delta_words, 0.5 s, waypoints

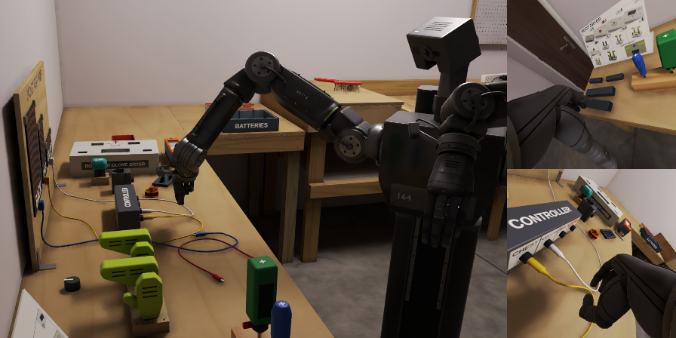R -195 550 1366, -1 100 1, -29 -1 96, 6, tips 14 26 91, 15 53 92, 5 37 61, -9 34 53, -18 33 48. L 299 326 745, 0 100 0, 45 0 89, 81, tips 13 10 103, 18 -89 104, 3 -90 105, -11 -90 102, -24 -88 86. Base. Camera 628, 1 31 95, 100 -3 0

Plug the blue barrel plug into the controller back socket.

R right 86 down 28 near 37 ccw 4 tipright 1 open 1t500500500i500500500m500500502r500499502l500499501 L right 0 B500500500
